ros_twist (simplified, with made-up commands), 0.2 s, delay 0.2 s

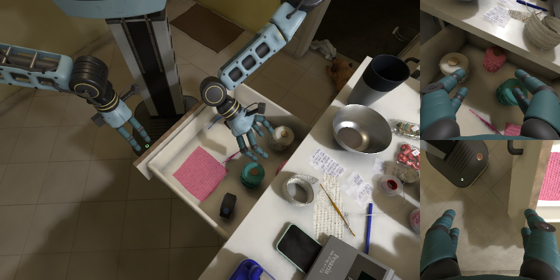R 374 -5 151, 1 1 -100, 70 71 1, 112, tips 19 -66 131, 19 66 131, -19 66 131, -19 -66 131. L 435 393 120, 43 64 -64, 89 -40 21, 82, tips 19 49 131, 19 -49 131, -19 -49 131, -19 49 131. Camera 708 225 726, -44 2 -90, 7 100 -1

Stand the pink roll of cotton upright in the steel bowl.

right_twist: {linear: {x: -0.001, y: -0.229, z: -0.002}, angular: {x: 0.00, y: 0.00, z: 0.00}}
right_gripper: {position: 0.112}
right_thumb: {thumb_x: 0.000, thumb_y: 0.000, thumb_z: 0.000}
right_index: {index_x: 0.000, index_y: 0.000, index_z: 0.000}
right_middle: {middle_x: 0.000, middle_y: 0.000, middle_z: 0.000}
right_ring: {ring_x: 0.000, ring_y: 0.000, ring_z: 0.000}
left_twist: {linear: {x: 0.000, y: 0.000, z: 0.000}, angular: {x: 0.00, y: 0.00, z: 0.00}}
left_gripper: {position: 0.082}
left_thumb: {thumb_x: 0.000, thumb_y: 0.000, thumb_z: 0.000}
left_index: {index_x: 0.000, index_y: 0.000, index_z: 0.000}
left_middle: {middle_x: 0.000, middle_y: 0.000, middle_z: 0.000}
left_ring: {ring_x: 0.000, ring_y: 0.000, ring_z: 0.000}
